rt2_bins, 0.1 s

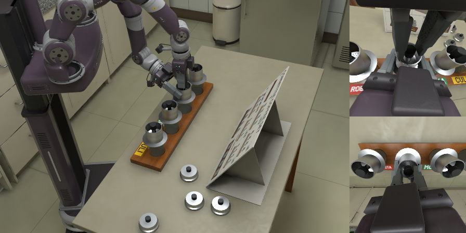R 469 -111 161, 0 0 -100, -27 -96 0, 31. L 470 -112 120, 72 -53 -45, -59 -80 0, 59. Base. Camera 483 -1380 1137, -3 74 -67, 100 -2 -7

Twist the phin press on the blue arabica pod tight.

0 128 128 128 128 128 170 170 128 128 128 128 128 128 116 128 128 128
